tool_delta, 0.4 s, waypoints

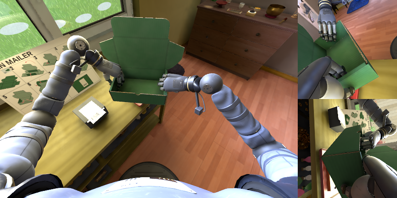R 84 450 391, -16 77 62, -98 -17 -3, 5, tips 15 39 123, 21 59 125, 4 59 124, -13 60 122, -29 61 110. L -162 443 399, -1 100 0, -100 -1 6, 5, tips 15 -35 124, 21 -54 125, 4 -55 126, -12 -56 122, -28 -55 109. Base. Head 0 54. Camera 585, 0 81 58, 100 0 0

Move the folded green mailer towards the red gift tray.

R499500499500500501495t500512495i500494498m500496498r500497499l500497499 L500501500500500499495t502482494i499508497m500505498r499503499l501502499 B500500642
